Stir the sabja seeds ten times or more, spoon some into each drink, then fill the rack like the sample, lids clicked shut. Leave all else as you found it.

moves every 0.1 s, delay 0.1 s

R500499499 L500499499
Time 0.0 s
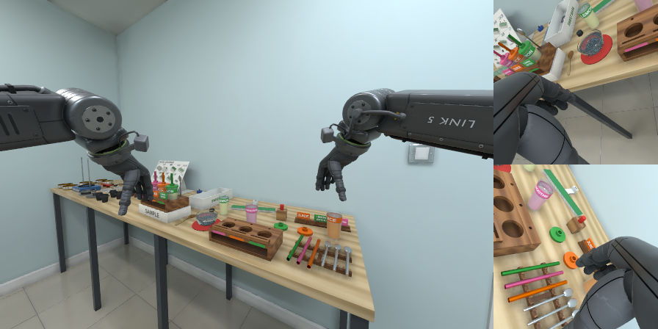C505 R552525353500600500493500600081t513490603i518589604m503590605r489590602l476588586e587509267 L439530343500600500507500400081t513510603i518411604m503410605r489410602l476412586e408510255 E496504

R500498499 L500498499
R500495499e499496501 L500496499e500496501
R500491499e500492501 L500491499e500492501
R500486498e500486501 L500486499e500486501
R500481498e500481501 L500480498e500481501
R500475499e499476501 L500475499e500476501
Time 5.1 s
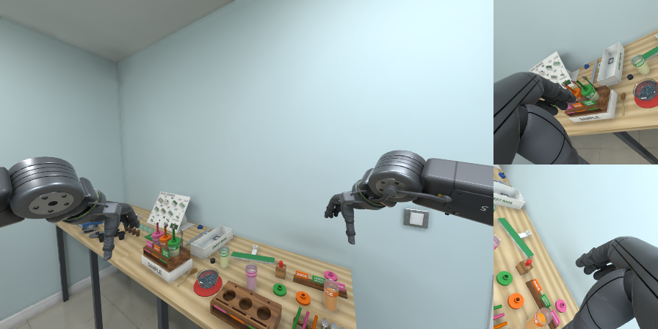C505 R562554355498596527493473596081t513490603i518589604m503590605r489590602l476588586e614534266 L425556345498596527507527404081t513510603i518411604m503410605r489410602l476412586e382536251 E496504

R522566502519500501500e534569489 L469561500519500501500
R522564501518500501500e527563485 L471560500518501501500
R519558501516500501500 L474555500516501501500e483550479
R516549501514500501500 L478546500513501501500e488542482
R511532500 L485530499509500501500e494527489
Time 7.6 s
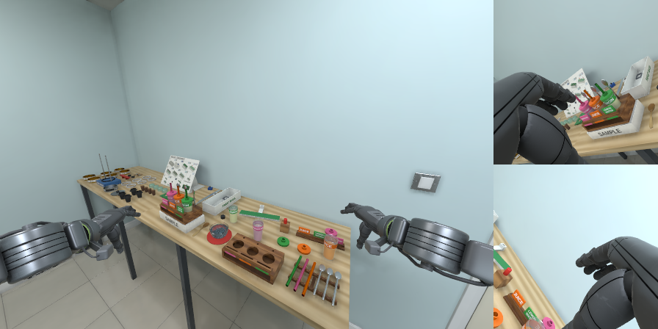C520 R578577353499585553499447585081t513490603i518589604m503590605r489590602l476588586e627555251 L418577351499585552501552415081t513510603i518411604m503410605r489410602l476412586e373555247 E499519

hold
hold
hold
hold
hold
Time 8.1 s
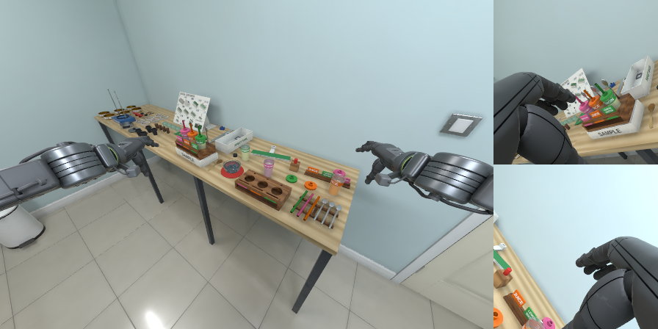C536 R586571349502585553504447585081t513490603i518589604m503590605r489590602l476588586e629549245 L426571356503585552496552415081t513510603i518411604m503410605r489410602l476412586e374549256 E503535

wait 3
Li501500500r500506501l500501500
Lm501500500r500528499l501515506
Li502500500r501552479l504541500
Lm502500500r502547457l506552478
Lr500525460l504536462
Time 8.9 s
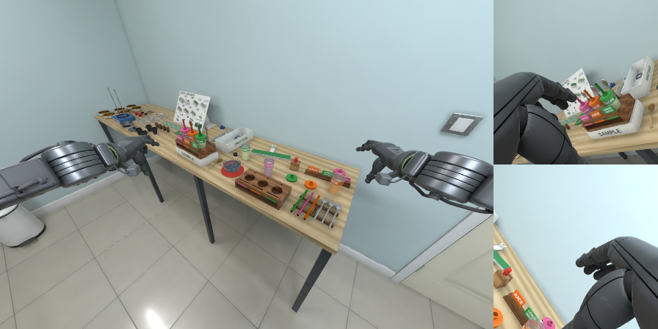C536 R586571349502585553504447585081t513490603i518589604m503590605r489590602l476588586e629549245 L426571356503585552496552415081t513510603i519411604m504410605r491454591l479444590e374549256 E503536

Lr500503477l501513467
Lr501500494l500500485
Lr501500498l500499495
L500503500499498500500t500495501i500508501m500505500r501500497l501499497
L500512501496493499500t500490501i500513501m500511500
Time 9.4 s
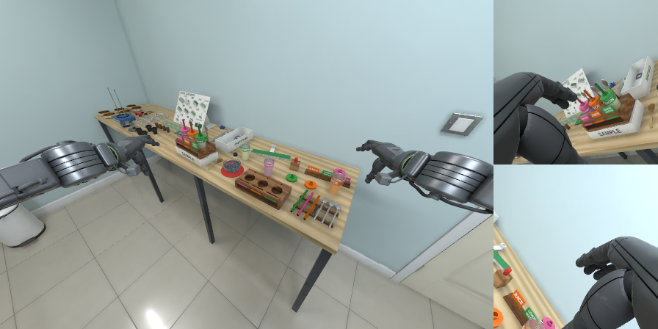C536 R586571349502585553504447585081t513490603i518589604m503590605r489590602l476588586e629549245 L426571356503585552496552415081t513510603i520412604m505411605r492467558l482467552e374549256 E503536

L499522503493488497500t500489501i500513500m500512500
L499529505490483496500t500487500i500511500m500512500
L499534506488481495500t500488500i500512500m500512500
L499535506488480495500t500488500i500512500m500512500
L498536506488480495500t500488500i500512500m500512500
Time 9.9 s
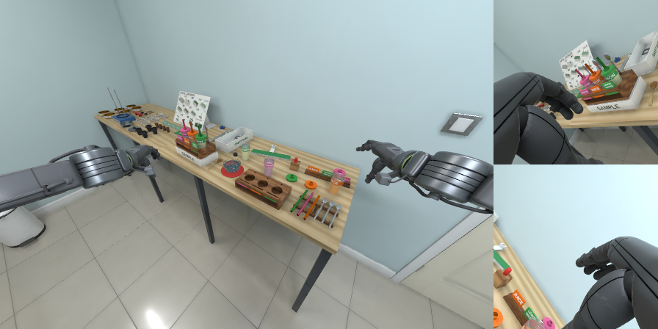C536 R586571349502585553504447585081t513490603i518589604m503590605r489590602l476588586e629549245 L425581358498591542515542410048t513492605i520433605m505430605r492466556l482467550e377547262 E503536

L498536506488479495500t500489500i500505500m500512500e518488532
L497536506487479495500t500490500i500505500m500505500e519489532
L498536506487479495500t500497500i500504500m500505500
L497536506487480496500t500497500
L498536506487480496500t500495499i500503499m500504499
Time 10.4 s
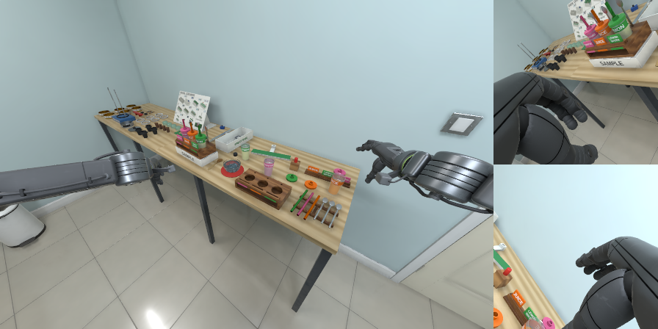C536 R586571349502585553504447585081t513490603i518589604m503590605r489590602l476588586e629549245 L424596360496597525543524413023t513479605i520443605m505443605r492466556l482467550e383543274 E503536

L497536506488480495500t500499500i500501500m500501500
L497537506488480495500t500499500
L497535506488480495500t500501500
L497532505489482496500e522505525
L498524504491486497500e518506520
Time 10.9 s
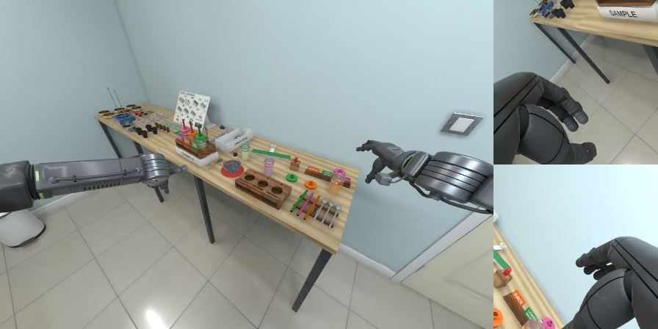C536 R586571349502585553504447585081t513490603i518589604m503590605r489590602l476588586e629549244 L423612363498600505568505427020t513477604i520445605m505444605r492466556l482467550e393545288 E503536

L499515502e512502512
R500499498 L500507500498496499500e506502506
L500501499
hold
hold
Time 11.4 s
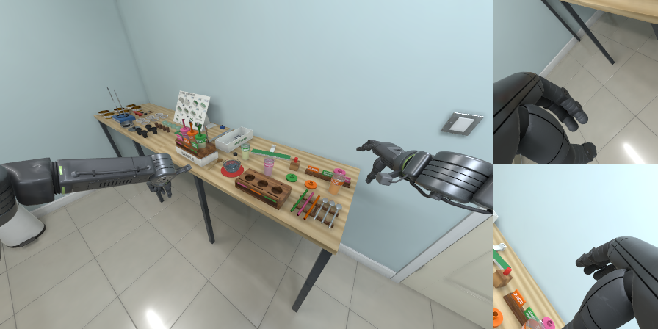C536 R586571349502585553504447585081t513490603i518589604m503590605r489590602l476588586e629549244 L423616363500600500574500432020t513477604i520445605m505444605r492466556l482467550e396546290 E503536

hold
B504501498
B512504494
B522508490
B531511485
B540513481
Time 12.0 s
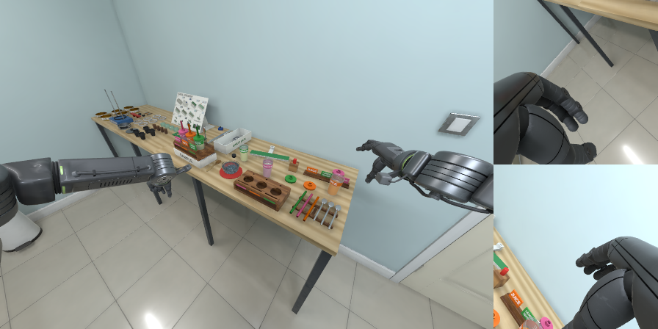C536 R586570350502585553504447585081t513490603i518589604m503590605r489590602l476588586e628549246 L423615364500600501574501432020t513477604i520445605m505444605r492466556l482467550e395546293 E503536

B547515478
B552517476
B555518474
B557519473
B557519473
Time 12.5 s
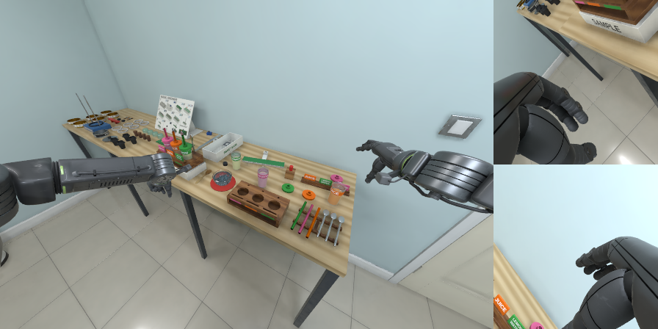C536 R586571349502585553504447585081t513490603i518589604m503590605r489590602l476588586e628549246 L423616364500600500574500432020t513477604i520445605m505444605r492466556l482467550e396546295 E503536

B555518474
B551516476
B546515478
B539513481
B531511485
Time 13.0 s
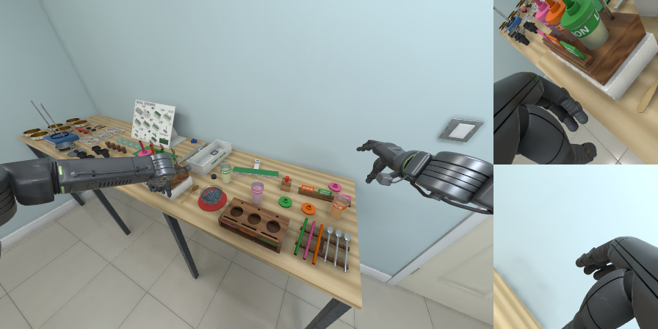C536 R586571348502585553504447585081t513490603i518589604m503590605r489590602l476588586e628549244 L423616363500600500574500432020t513477604i520445605m505444605r492466556l482467550e396546292 E503536

B522508490
B513504494
hold
hold
hold
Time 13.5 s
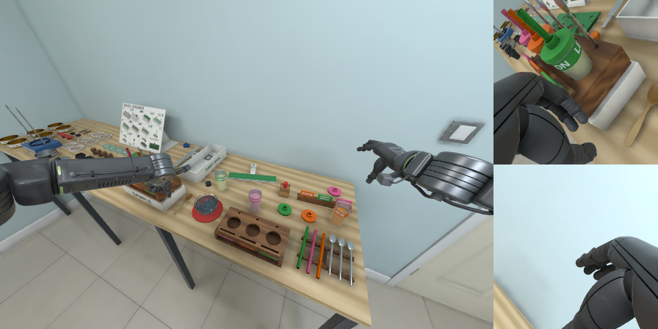C536 R586571348503585553504447585081t513490603i518589604m503590605r489590602l476588586e629549243 L423616362500600500574500432020t513477604i520445605m505444605r492466556l482467550e396546289 E503536

hold
hold
L499512511500494500500
L499523519500487500500
L500534529500481500500
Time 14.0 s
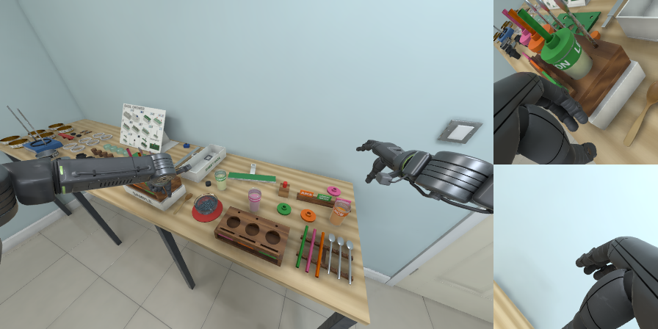C536 R586571349502585553504447585081t513490603i518589604m503590605r489590602l476588586e629549244 L423617364500600500574500433020t513477604i520445605m505444605r492466556l482467550e396546291 E503536

L501540534500477500500
L501540534500478500500
L500536529500480500500
L500524518501487500500
L500512509
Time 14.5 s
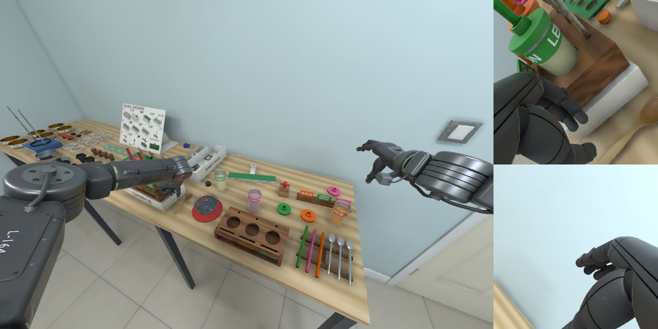C536 R586571349502585553504447585081t513490603i518589604m503590605r489590602l476588586e628549244 L423631376500600499590499456020t513477604i520445605m505444605r492466556l482467550e412557303 E503536

hold
L499500500501499500500
L499500499
hold
L500506501
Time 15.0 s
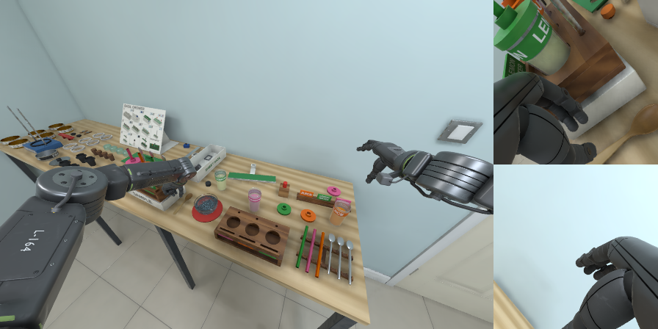C536 R586571349502585553504447585081t513490603i518589604m503590605r489590602l476588586e628549244 L423634379500600500592500462020t513477604i520445605m505444605r492466556l482467550e416560305 E503536

L501517504500499500500
L501527507500498500500e523520508
L502533508
L502532508
L501527505501499500500
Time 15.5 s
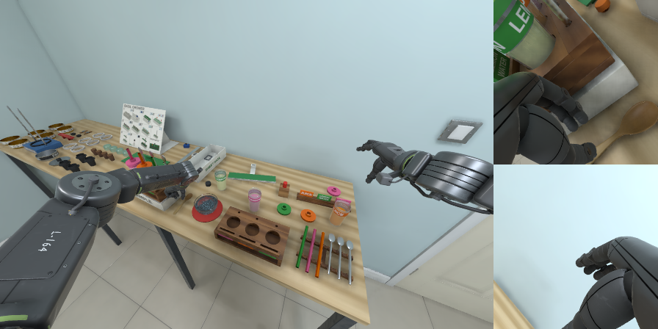C536 R586571349502585553504447585081t513490603i518589604m503590605r489590602l476588586e628549244 L423643382500600499593500463020t513477604i520445605m505444605r492466556l482467550e423567308 E503536

L500523502
L499520499
L498518499
hold
Lm500498500
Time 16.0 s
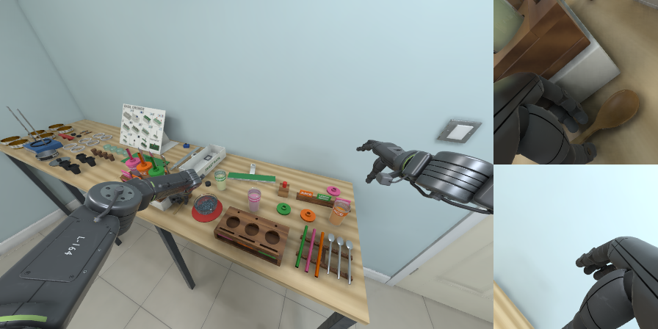C536 R586571349502585553504447585081t513490603i518589604m503590605r489590602l476588586e628549244 L424651383500600500593500464019t512477604i520445605m505446605r492466556l482467550e427573308 E503536

Li500499500m500497500
L498503499
hold
Lm500496501
L497502499
L497501499t500498501i500502500m500500501
Lt500496500i500504500m500504500
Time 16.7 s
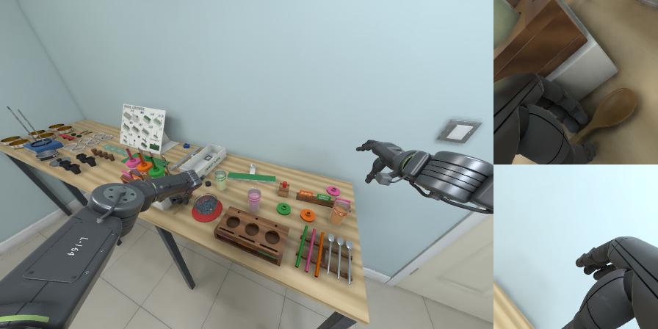C536 R586571349502585553504447585081t513490603i518589604m503590605r489590602l476588586e628549245 L424651383500600500593500464019t512477604i520445605m505446605r492466556l482467550e427574309 E503536

Li500505500m500505500
L498501499t500494500i500505500m500505500
Li500505500m500505500
Lt500494500i500505500m500505500
Lt500492499i500505500m500505500
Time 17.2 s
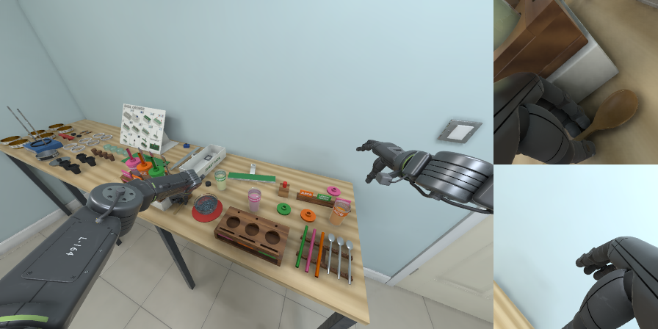C536 R586571349502585553504447585081t513490603i518589604m503590605r489590602l476588586e628549244 L424651383500600500593500464008t512474605i520452605m505453605r492466556l482467550e427573308 E503536

Lt500492499i500505500m500505500
Lt501495498i500502499m500501499
Lt501489496i499504498m500504497r500500499l500500499
Lt502482494i498506497m499506496r500500497l500500498
Lt502481493i498507497m499507496
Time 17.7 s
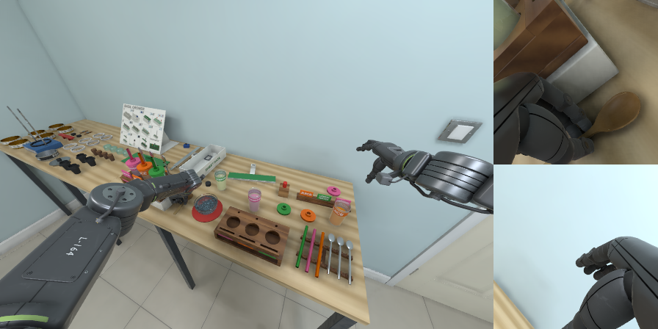C536 R586571349502585553504447585081t513490603i518589604m503590605r489590602l476588586e628549244 L424651383500600500593500464004t512471605i520455605m505455605r492466554l482467549e427573308 E503536

Lr500500497l500500498
Lm500508496l501500498
Lt502483494i499508497r500500498
Lr500500498l500500498
hold
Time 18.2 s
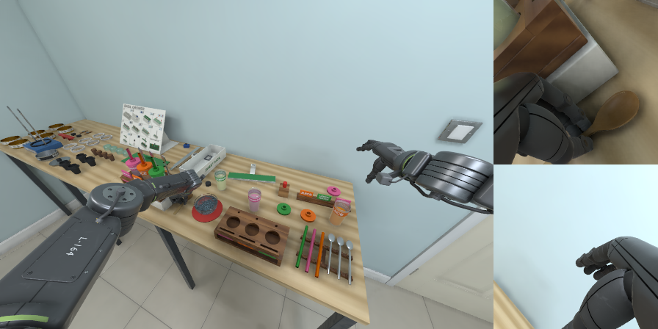C536 R586571349502585553504447585081t513490603i518589604m503590605r489590602l476588586e628549244 L424651383500600500593500464003t512470604i520455605m506455605r492466551l483467546e427573308 E503536

Lr500500498l500500498
hold
E508503
Lr499499499l500499499 E529513
E553524
E566531
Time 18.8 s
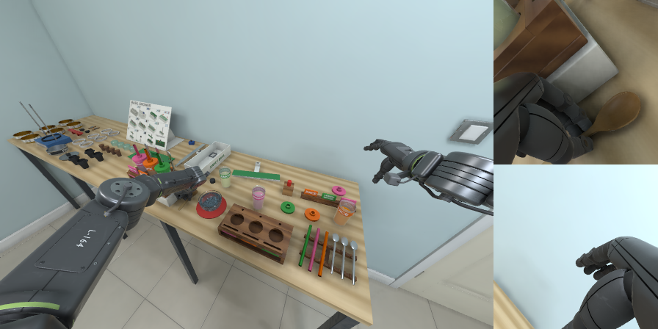C537 R592570344505585552509447585081t513490603i518589604m503590605r489590602l476588586e629549237 L432651387500600500591500459003t512471604i520455605m506455605r492466549l482466544e432573312 E506537

E556526
Lr500499499l500499499
hold
hold
hold
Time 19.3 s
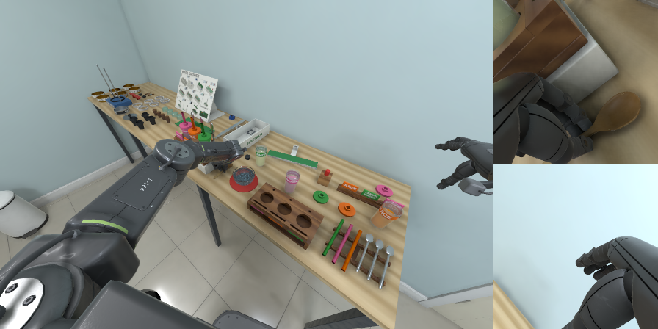C543 R616568322517585550527447580081t513490603i518589604m503590605r489590602l476588586e628547210 L469649399500600500580500440003t512471604i520455605m506455605r491465547l482465543e452571326 E519543

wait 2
L498498499
L498487498
L498473496500500501500
L495460486499502502500
L491452473499504503500e460457501
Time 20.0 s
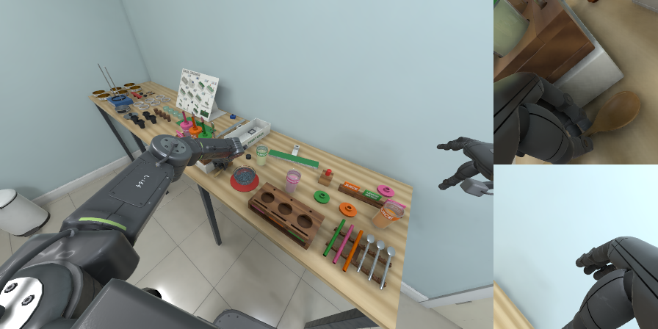C543 R616568321517585550528447580081t513490603i518589604m503590605r489590602l476588586e628546209 L470644399500600500580500439003t512471604i520455605m506455605r492465547l482465543e450568326 E519543

Re500499502 L485449462498507504500e451451497
L478448456498509505500e451446492
L468451458496512508500t503483494r500499499e451449486
L458456463495515510500e450457481
L448465472494518512500e450469478
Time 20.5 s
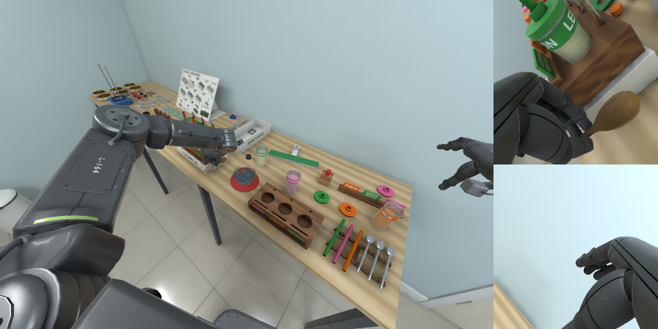C543 R616568321517585550528447580081t513490603i518589604m503590605r489590602l476588586e628547209 L460623384491600498570505429003t513471605i520455605m506455605r492464547l482465543e428546324 E519543

L442472481493519513500e451479476
L438478487493520514500e451490474
L437481491493520515500
L437483492494521515500
L438483492494521514500
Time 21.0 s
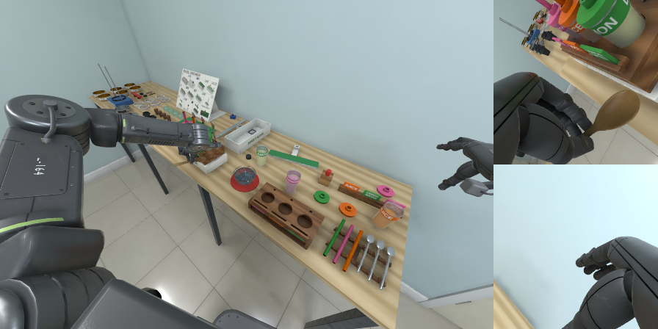C543 R616568321517585550528447580081t513490603i518589604m503590605r489590602l476588586e628547209 L439614378474596495549509414003t513471605i520455605m506455605r492464547l482465543e412541315 E519543

L439483492495521514500e451517461
L439483493495521514500e452527458
L438483493495521515500e454532454
L437483493495521515500e461530455
L439483496495521515500e469525458
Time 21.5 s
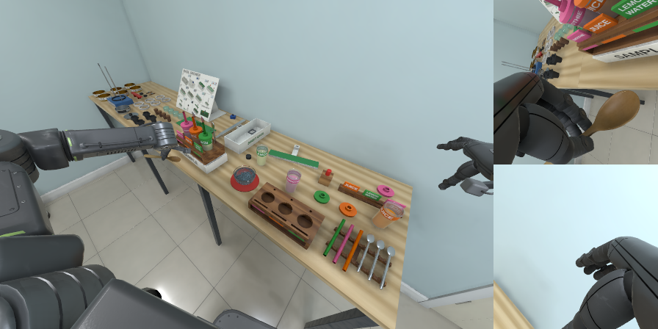C543 R616568321517585550528447580081t513490603i518589604m503590605r489590602l476588586e628547209 L414607376455589499520509402003t513471605i520455605m506455605r492464547l482465543e393547299 E519543

L445484502495520515500
L462487520495519514500
L481490537495518513500
L500494547496514510500
L510497545498511507500e524491535
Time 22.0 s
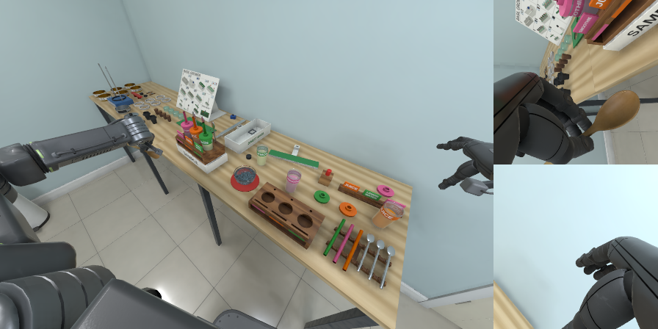C543 R616568322517585550528447580081t513490603i518589604m503590605r489590602l476588586e628546210 L397602385439579507491501400003t513471605i520455605m506455605r492464547l482465543e388552293 E519543

L511498531499506504500
L507499516
hold
hold
hold
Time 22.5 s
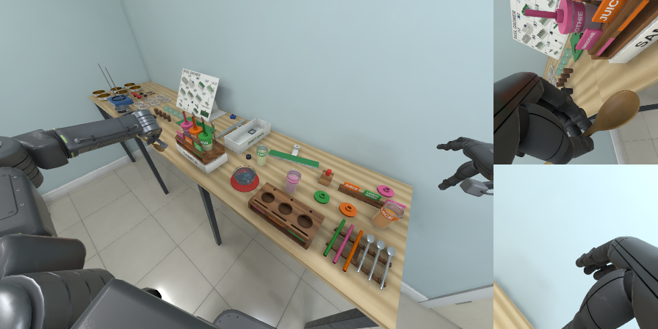C543 R616568321517585550528447580081t513490603i518589604m503590605r489590602l476588586e628547209 L399601393436577509485500401003t513471605i520455605m506455605r492464547l482465543e392550299 E519543

L501500499
hold
B499499499
B497494491
B491483476
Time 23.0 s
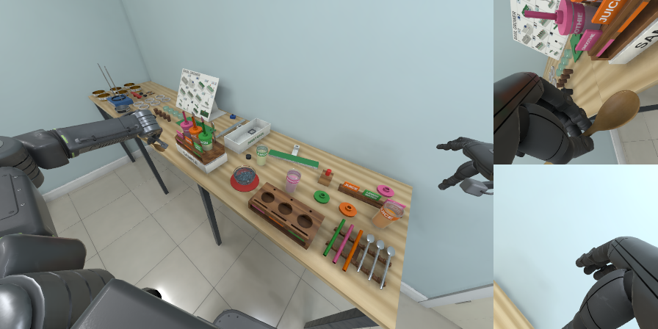C543 R616568321517585550528447580081t513490603i518589604m503590605r489590602l476588586e628546209 L399602392436577509485500401003t513471605i520455605m506455605r492464547l482465543e392550298 E519543

B484471458
B478462443
B475456434
B474454431
B474456433
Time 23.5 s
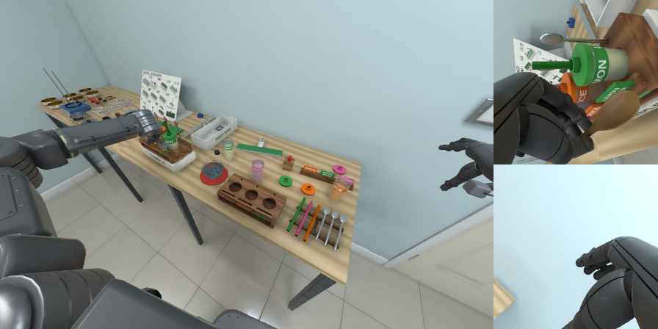C543 R616568321517585550528447580081t513490603i518589604m503590605r489590602l476588586e626547213 L399601392436577510485500401003t513471605i520455605m506455605r492464547l482465543e387550297 E519543

B477461440
B482469453
B489480470
hold
hold
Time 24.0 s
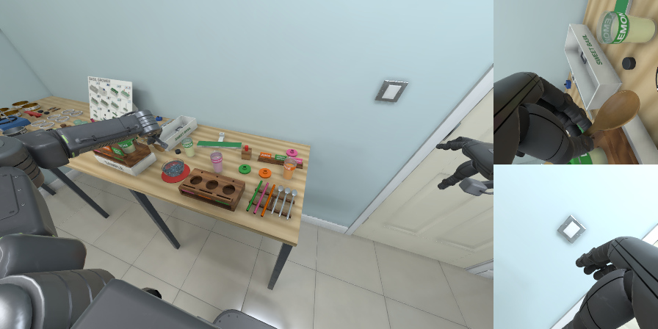C543 R615568322517585550528447580081t513490603i518589604m503590605r489590602l476588586e626547212 L398601393436576510486500401003t513471605i520455605m506455605r492464547l482465543e390551300 E519543

hold
hold
hold
hold
hold
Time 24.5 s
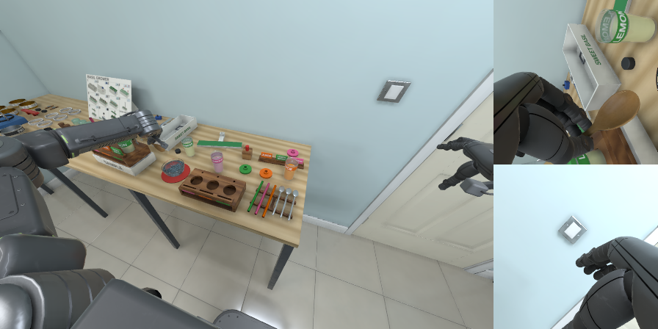C543 R616568321517585550528447580081t513490603i518589604m503590605r489590602l476588586e628547209 L399601393436577509485500401003t513471605i520455605m506455605r492464547l482465543e392551299 E519543

hold
hold
hold
hold
hold
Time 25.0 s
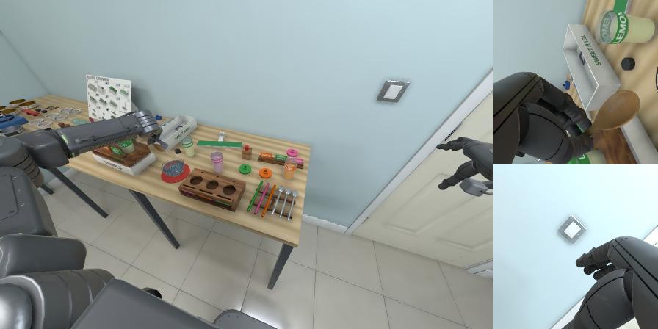C543 R616568321517585550528447580081t513490603i518589604m503590605r489590602l476588586e628547209 L399602393436577509485500401003t513471605i520455605m506455605r492464547l482465543e392551298 E519543

L501510499500494500500
L501523501500488500500
L501535502500481500500
L501540503500478500500
L502539502500478500500
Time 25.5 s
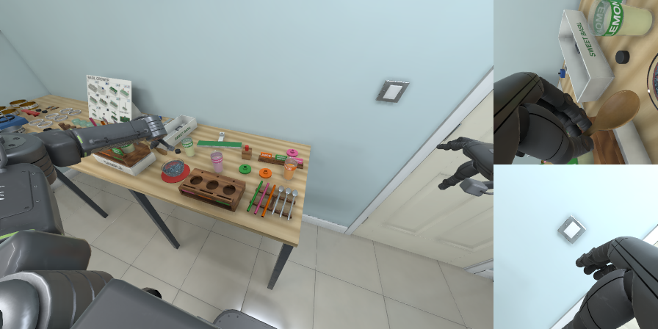C543 R616568322517585550528447580081t513490603i518589604m503590605r489590602l476588586e628547209 L399609393436577501499500400003t513471605i520455605m506455605r492464547l482465543e395551303 E519543

L502535501500481501500
L502523500501487501500
Lt502484494i497509496
hold
hold
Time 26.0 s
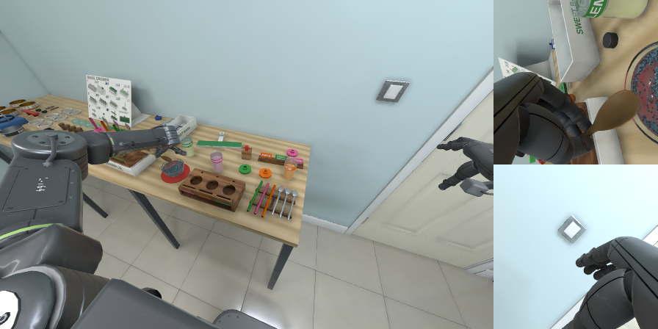C543 R616568321517585550528447580081t513490603i518589604m503590605r489590602l476588586e628547209 L400620393436576488520500402003t513471605i519455605m506456605r492464547l482465543e405555311 E519543

hold
hold
L502505501497500506500
L504512503495500513500
L506521504494500516500e533513522
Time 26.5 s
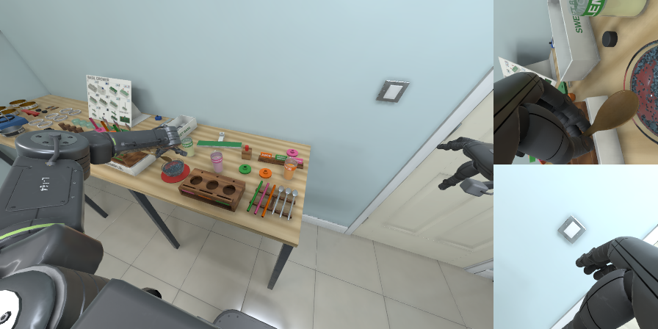C543 R616568321517585550528447580081t513490603i518589604m503590605r489590602l476588586e628547209 L400621394433573486520499402003t513471605i519455605m506456605r492464547l482465543e407556313 E519543

L506528504495500515500e535516521
L505532502496500510500
L503531499
L501522491
L501512484
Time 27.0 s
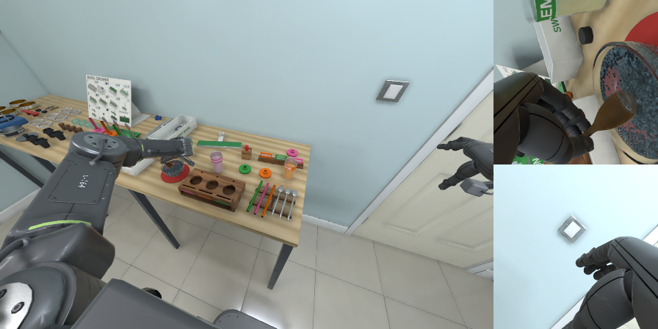C543 R616568321517585550528447580081t513490603i518589604m503590605r489590602l476588586e628547209 L401631394424562482520496402003t513471605i519455605m506456605r492464547l482465543e416561319 E519543

L508504485
L516501490
L521500501
L520499511
L512499519
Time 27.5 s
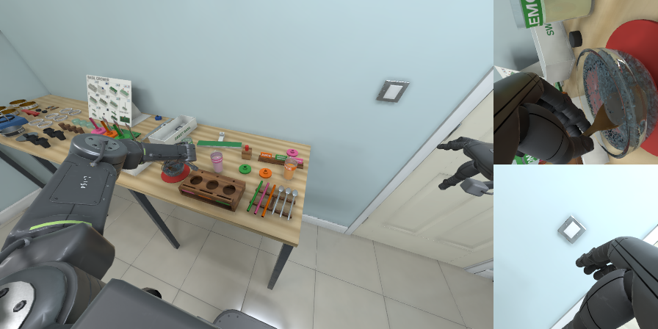C543 R616568321517585550528447580081t513490603i518589604m503590605r489590602l476588586e628547209 L406634392424562482520497402003t513471605i519455605m506456605r492464547l482465543e416562319 E519543

L503499522
L492499520
L484499515
L478499506
L477499496t501484495i499508497
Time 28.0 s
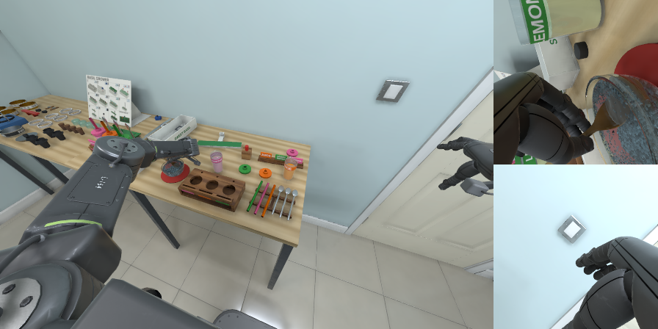C543 R616568321517585550528447580081t513490603i518589604m503590605r489590602l476588586e628547209 L405634399424562482520496402003t513471605i519455605m506456605r492464547l482465543e424566321 E519543

L480499486e482491493
L487499479
L497499476
L506500477
L516499483
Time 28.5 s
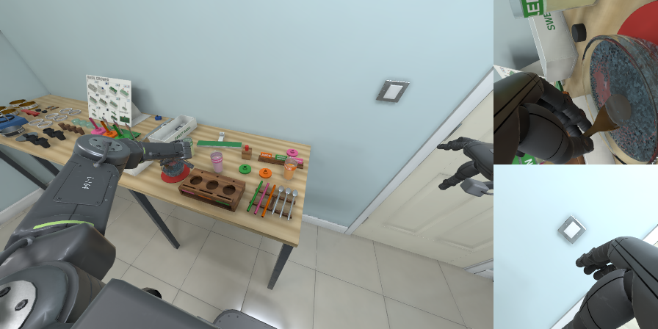C543 R616568321517585550528447580081t513490603i518589604m503590605r489590602l476588586e628547209 L400634394424562482520497402003t512471605i520455605m506456605r492464547l482465543e417563319 E519543

L521499491
L523499502
L520499511
L512500518
L503499521
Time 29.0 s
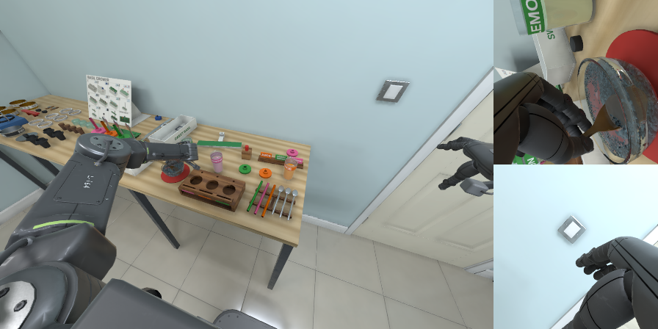C543 R616568321517585550528447580081t513490603i518589604m503590605r489590602l476588586e628547209 L407634393423562482520497402003t512471605i520455605m506456605r492464547l482465543e418563319 E519543

L492499520
L484499515
L478499506
L477499497
L480499486
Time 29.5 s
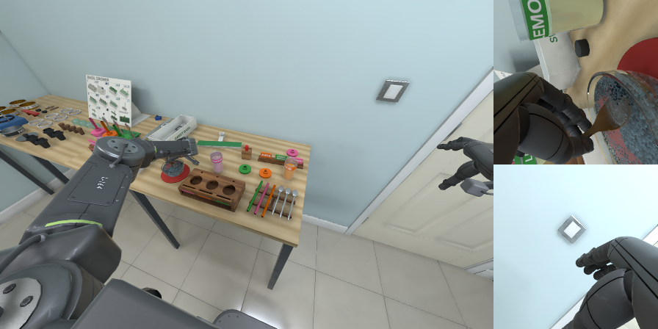C543 R616568321517585550528447580081t513490603i518589604m503590605r489590602l476588586e628547209 L402634399424562482520496402003t512471605i520455605m506456605r492464547l482465543e422566321 E519543

L487499479
L497499476e481487492
L507499477e486488493
L516499483
L521500491
